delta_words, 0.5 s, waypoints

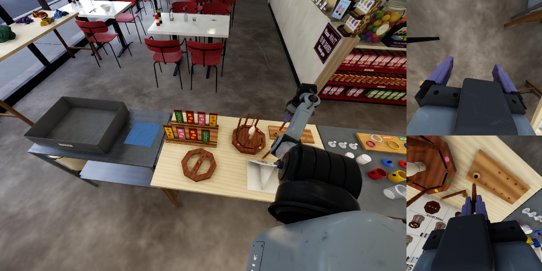R 510 698 612, 0 100 0, 84 0 55, 12. L -176 731 -178, -17 98 7, 41 0 91, 94. Base. Head -66 55. Camera 901, 0 82 57, 100 0 0

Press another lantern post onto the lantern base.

R right 1 tipaway 0 close 12 L right 1 tipaway 0 B615528476
